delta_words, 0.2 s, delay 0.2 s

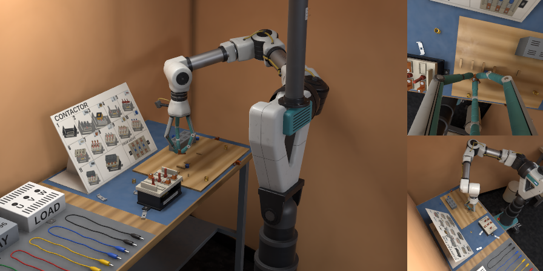R -73 965 1949, 0 100 0, 76 0 65, 9, tips 0 -12 199, 7 4 199, -11 6 199. Base. Camera 1886, 1 42 91, 100 -2 0

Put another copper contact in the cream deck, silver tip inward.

R left 65 up 34 near 114 cw 18 close 9t500505499i494496497m507495497 B500500500
